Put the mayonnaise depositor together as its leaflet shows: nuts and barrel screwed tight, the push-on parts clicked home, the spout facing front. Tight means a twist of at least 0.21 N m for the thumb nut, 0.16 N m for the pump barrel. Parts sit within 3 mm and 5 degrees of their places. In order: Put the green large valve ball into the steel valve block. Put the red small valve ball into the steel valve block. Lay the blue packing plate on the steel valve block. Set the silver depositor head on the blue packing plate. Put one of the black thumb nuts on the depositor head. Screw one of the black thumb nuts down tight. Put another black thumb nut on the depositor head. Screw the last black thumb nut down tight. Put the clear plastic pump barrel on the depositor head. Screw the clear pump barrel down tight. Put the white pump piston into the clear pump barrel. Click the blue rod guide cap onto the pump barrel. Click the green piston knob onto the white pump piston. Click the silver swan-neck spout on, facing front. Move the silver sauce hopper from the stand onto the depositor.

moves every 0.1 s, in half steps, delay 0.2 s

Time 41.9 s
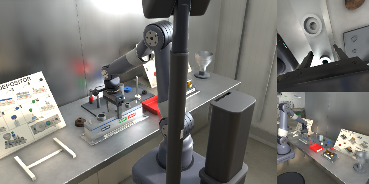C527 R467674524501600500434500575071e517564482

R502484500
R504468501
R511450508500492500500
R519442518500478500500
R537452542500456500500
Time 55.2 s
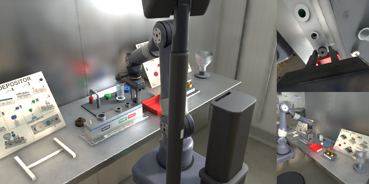C527 R493668547500600501431500573038e525563485

R502498500500396500500
R502498500498396500500
R500500500498396500500
R500500500500396500500
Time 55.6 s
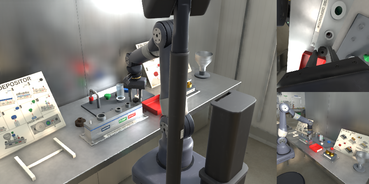C527 R493668547500600501400500503038e525563485

R500500498500396500500
R502500498500396500500
R500500500498396500500
R500498500498398500500
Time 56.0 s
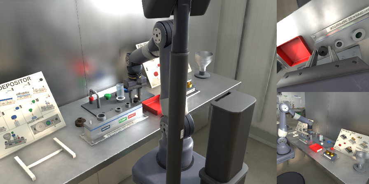C527 R493668547500600501428500431038e525563485

R500500500500396500500
R502500500500396500500
R502500500500396500500
R500498500500394500500
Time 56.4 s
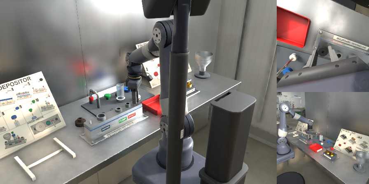C527 R493668547499600500497500400038e525563485

R500498498500396500500
R502500498500396500500
R502500500498396500500
R500500500498394500500
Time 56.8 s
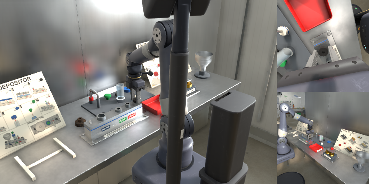C527 R493668547499600500568500427038e525563485

R500500500500404500500
R502500500502440500500
R502498500
hold
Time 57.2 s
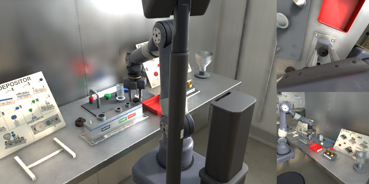C527 R493668547500600500600500491038e525563485

hold
R500500498500500500481
hold
hold
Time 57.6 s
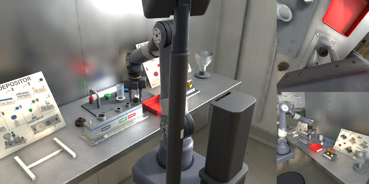C527 R493668547500600500600500495032e525563485

R500500500
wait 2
R500500500500544500500
R500500500500588500500
R500500500500602500500
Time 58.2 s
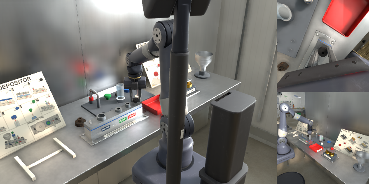C527 R493668547500600500600500491030e525563485

R500500500500604500500
R498500500500604500500
R498500500502606500500
R498500502502606500500
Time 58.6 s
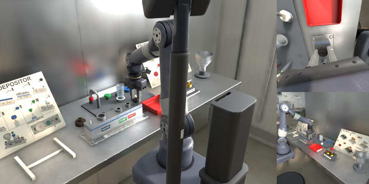C527 R493668547500600499566500424030e525563485

R498500502502604500500
R498500502502606500500
R498500502502604500500
R498500502502606500500
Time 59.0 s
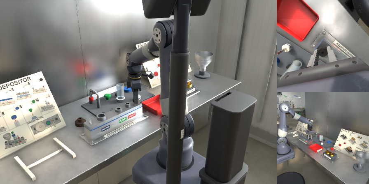C527 R493668547500600499493499400030e525563485

R497500504502606500500
R497500504504604501500
R499500504504606499500
R499500504502604498500
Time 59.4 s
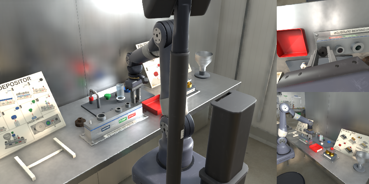C527 R493668547499600499424499435030e525563485

R499500504502604498500
R499500504502604498500
R499500504502606498500
R499500504502606498500
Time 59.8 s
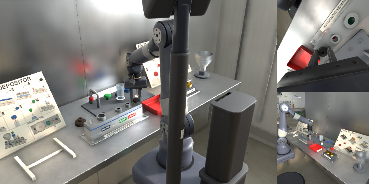C527 R493668547499600500400499507030e525563485

R501500504502606498500
R501500504502606498500
R502500502502606500500
R502500502502606500500
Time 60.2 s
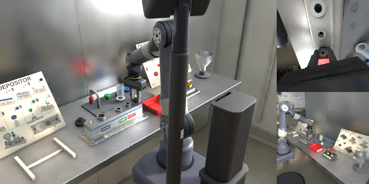C527 R493668547500600500434500575030e525563485

R502500502502604498500
R502500502502604500500
R502500502502604500500
R502500502502604498500
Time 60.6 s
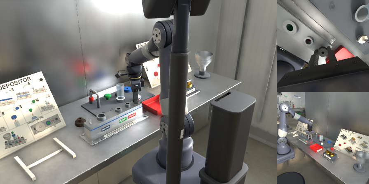C527 R493668547500600500507500600030e525563485

R502500502502596498500
R502500500502562498500
R502500500502522498510
R502500500502502498508
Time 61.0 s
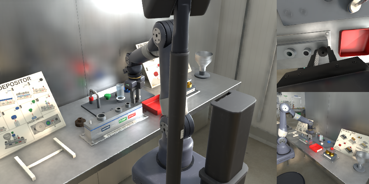C527 R493668547500600499571501570030e525563485

hold
R500500500500500500500
R500500500500492500500
R502500500500456500500
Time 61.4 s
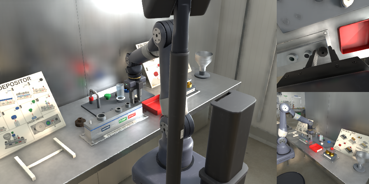C527 R493668547500600500574500567038e525563485

R502498500500416500500
R500498500500398500500
R500500500500394500500
R502500500498392500500
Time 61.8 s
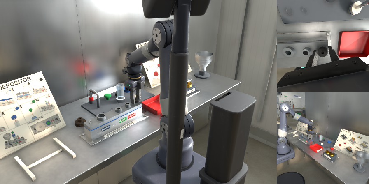C527 R493668547500600500540500592038e525563485

R502500500498394500500
R500500500500394500500
R500500498500392500500
R500498498500394500500
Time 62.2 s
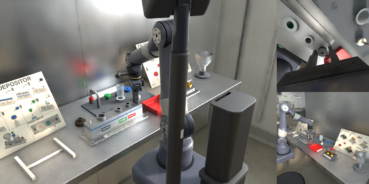C527 R493668547500600500461500592038e525563485

R502500500500392500500
R502500500498392500500
R500500500498392500500
R500500500500394500500
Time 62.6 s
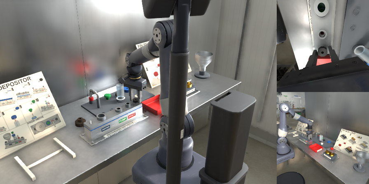C527 R493668547500600501407500536038e525563485

R500500500500394500500
R502498500500394500500
R502498500500392500500
R500500498500392500500
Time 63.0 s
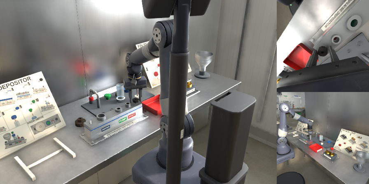C527 R493668547500600500409500459038e525563485

R500500498498394498500
R500500500498392498500
R500500500500394500500
R502500500500394500500
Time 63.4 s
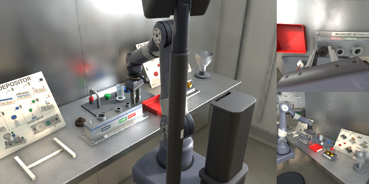C527 R493668547500600500467500406038e525563485

R502498500500394500500
R500498500498394500500
R500498498498392500500
R502500498500392500500
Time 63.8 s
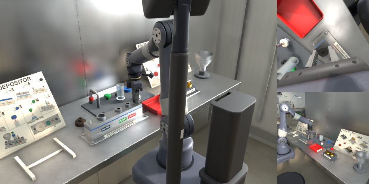C527 R493668547500600500545500411038e525563485

R502500500500394500500
R502500500500394500500
R500500500498400500500
R500498500500438500500
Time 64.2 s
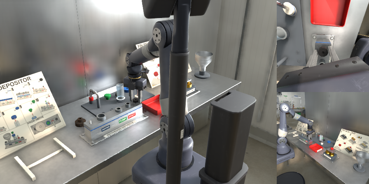C527 R493668547500600500596500471038e525563485

R500500500500478500500
hold
hold
R502498500500500500481
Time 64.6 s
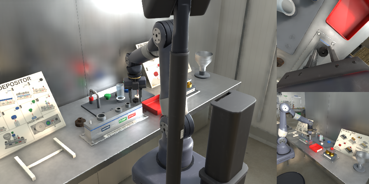C527 R493668547500600500600500509038e525563486

hold
hold
hold
hold
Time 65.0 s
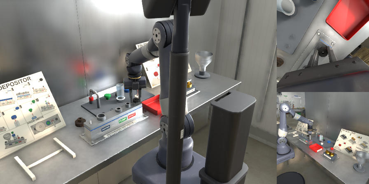C527 R493668547500600500600500509030e525563486

hold
R500500500500546500500
R500500500502590500500
R500500500502604500500
R500500500502606500500
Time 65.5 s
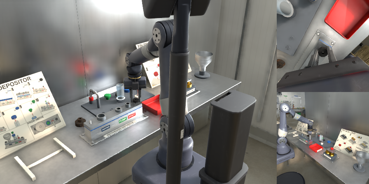C527 R493668547501600499599499485029e525563486

R498500500502606502500
R498500500502608502500
R498500500502608500500
R498500502502608500500
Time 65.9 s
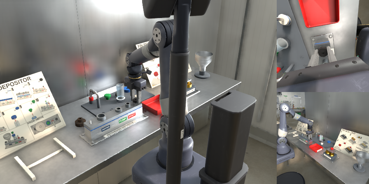C527 R493668547500600500559500419029e525563485

R498500502502606500500
R498500502502606500500
R498500502504606501500
R497500504504608501500
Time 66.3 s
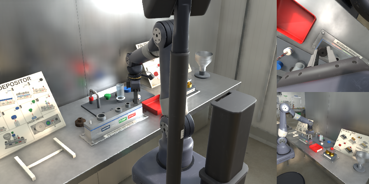C527 R493668547500600499483499401029e525563486

R497500504502606500500
R497500504502606498500
R499500504502608498500
R499500504502608498500
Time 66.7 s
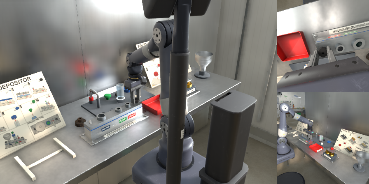C527 R493668547499600499417499444029e525563485

R499500504502608498500
R499500504502608498500
R499500504502608498500
R501500504502606498500
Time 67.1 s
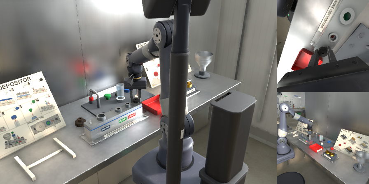C527 R493668547499600500402499522029e525563485

R501500504502606498500
R501500504502606498500
R502500502502608498500
R502500502502608498500
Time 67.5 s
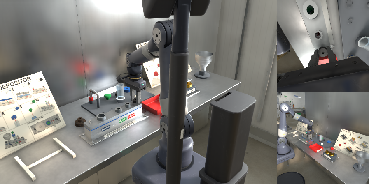C527 R493668547500600500447500585029e525563485

R502500502500608498500
R502500502500606498500
R502500502502608498500
R502500500502600498500
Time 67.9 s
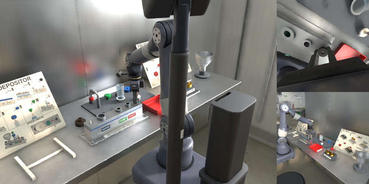C527 R493668547500600500525500597029e525563486

R502500500502562498500
R502500500500524498510
R502500500500504498509
hold
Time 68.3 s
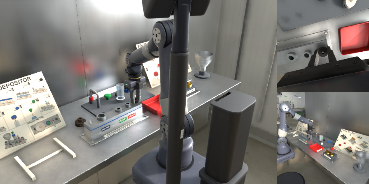C527 R493668547500600499574501567029e525563486

hold
R500500500502492500500
R500500500500454500500
R502498500500414500500
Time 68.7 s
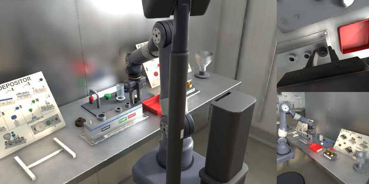C527 R493668547500600500574500567038e525563486

R502500500500396500500
R502500500500394500500
R500500500498392500500
R500498500498392500500
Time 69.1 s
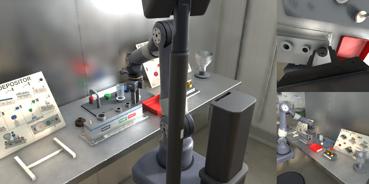C527 R493668547500600500521500598038e525563485

R500500500500392500500
R502500500500394500500
R502500498500392500500
R500498500500392500500
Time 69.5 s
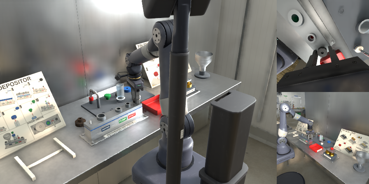C527 R493668547500600501444500583038e525563485

R500498500498392500500
R500500500498392500500
R502500500500392500500
R502500498500392500500
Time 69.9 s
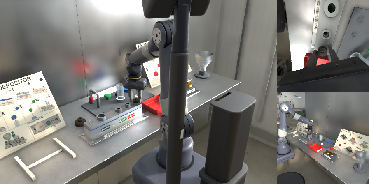C527 R493668547500600500401500516038e525563485

R500500498500392500500
R500500500498392500500
R500498500498392500500
R502500500500392500500
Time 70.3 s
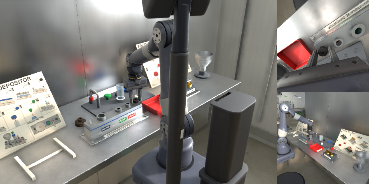C527 R493668547499600501420500440038e525563485

R502500500500392500500
R500500498500392500500
R500498500500392500500
R500498500500394500500
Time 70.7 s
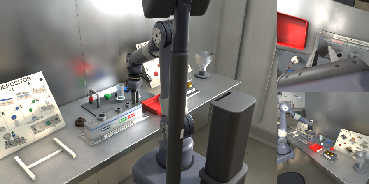C527 R493668547499600500489500401038e525563486

R502500500500394500500
R502500498500392500500
R502500498500392500500
R500500500500392500500
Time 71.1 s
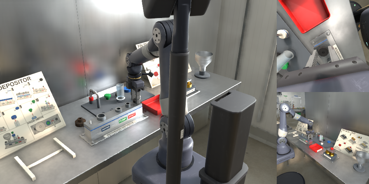C527 R493668547499600500564500423038e525563486

R500500500500394498500
R500498500500400498500
R502498500500438500500
hold
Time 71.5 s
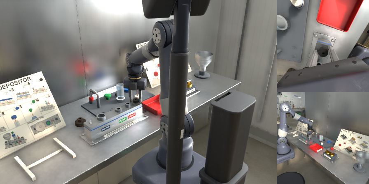C527 R493668547500600500600500493038e525563486

hold
R500500500500500500500
R500500500500500500482
hold
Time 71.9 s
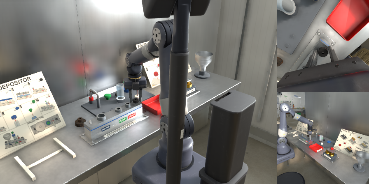C527 R493668547500600500599500511038e525563486

hold
hold
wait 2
R500498498500544500500
R500500498500590500500
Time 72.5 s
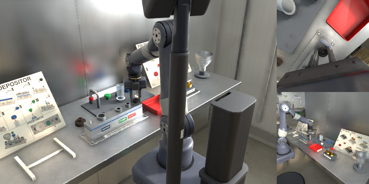C527 R493668547500600500599500511030e525563486

R500500498500606502500
R498500500500606502500
R498500500502608500500
R498500500502610500500
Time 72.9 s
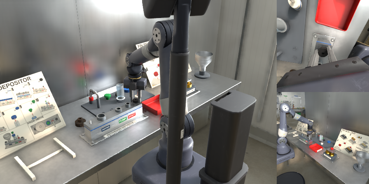C527 R493668547500600500587500451030e525563486

R498500500502610500500
R498500500502608502500
R498500502502606502500
R498500502502606502500
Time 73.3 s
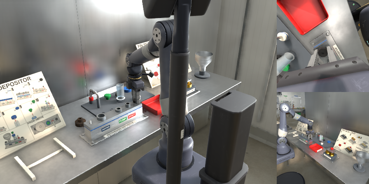C527 R493668547500600500524500403029e525563485

R498500502502608502500
R497500504502608500500
R498500502502608500500
R499500504502608500500
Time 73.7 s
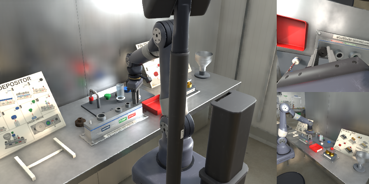C527 R493669547500600500447500415029e525563485

R499500504502608500500
R499500504502610500500
R499500504504608501500
R499500504504608499500
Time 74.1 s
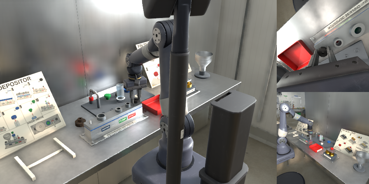C527 R493669547500600499402500480029e525563486

R499500504502608498500
R499500504502606498500
R501500504502606498500
R502500502502608498500
